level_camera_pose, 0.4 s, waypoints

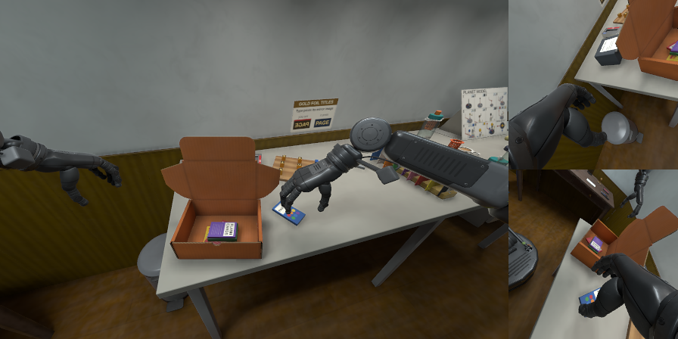R 133 337 311, -2 100 0, -100 -2 -4, 73, tips 15 2 124, 21 90 125, 4 91 125, -13 91 122, -27 93 108. L -406 303 337, 0 100 0, -41 0 -91, 64, tips 15 -7 124, 21 -86 126, 4 -86 125, -13 -87 122, -26 -82 111. Base. Camera 446, 0 57 82, 100 0 0
R533584328498600500400498496073t500500500i500500500m500500500r500500500l500500500 L398576334500600500459500409064t500500500i500500500m500500500r500500500l500500500 B500500500

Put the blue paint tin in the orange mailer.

R538589339499600499410499457073 Lr500499500l500497499
